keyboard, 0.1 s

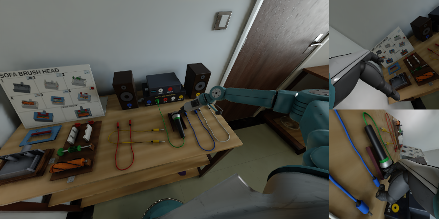R 132 502 454, -12 88 46, -97 0 -26, 12, tips 17 28 106, 17 66 108, 7 43 74. L -478 113 74, 0 100 0, 39 0 -92, 96, tips 15 12 123, 21 -106 124, 4 -106 125. Base. Head -23 47. Camera 531, 0 73 68, 100 0 0

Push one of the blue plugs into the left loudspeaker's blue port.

R> f7 s1 x1
